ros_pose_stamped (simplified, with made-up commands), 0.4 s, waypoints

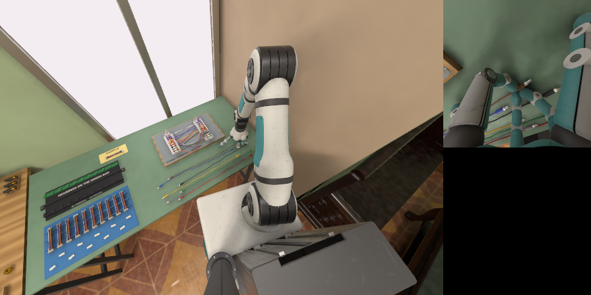R 500 -94 -1, 0 0 -100, -96 -27 0, 6, tips 0 -12 132, 113 -36 129, 8 9 132, -5 6 133, -113 -36 129. Base. Camera 7 166 832, 50 -15 -85, -29 -96 0
pose: {position: {x: 0.5002, y: -0.0944, z: -0.0008}, orientation: {x: 0.797, y: -0.604, z: 0.000, w: 0.001}}
gripper: {position: 0.0056}
thumb: {thumb_x: 0.0000, thumb_y: -0.0125, thumb_z: 0.1323}
index: {index_x: 0.1128, index_y: -0.0364, index_z: 0.1291}
middle: {middle_x: 0.0076, middle_y: 0.0088, middle_z: 0.1324}
ring: {ring_x: -0.0053, ring_y: 0.0064, ring_z: 0.1326}
little: {little_x: -0.1126, little_y: -0.0365, little_z: 0.1295}
base: {forward: 0.0000, left: 0.0000, turn_left: 0.000}

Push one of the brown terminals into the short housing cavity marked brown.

pose: {position: {x: 0.4999, y: -0.0948, z: -0.0035}, orientation: {x: 0.797, y: -0.604, z: 0.000, w: 0.001}}
gripper: {position: 0.0000}
thumb: {thumb_x: 0.0000, thumb_y: -0.0055, thumb_z: 0.1294}
index: {index_x: 0.1048, index_y: -0.0339, index_z: 0.1361}
middle: {middle_x: 0.0037, middle_y: 0.0052, middle_z: 0.1295}
ring: {ring_x: -0.0029, ring_y: 0.0040, ring_z: 0.1290}
little: {little_x: -0.1049, little_y: -0.0340, little_z: 0.1361}
base: {forward: -0.0001, left: 0.0000, turn_left: 0.000}
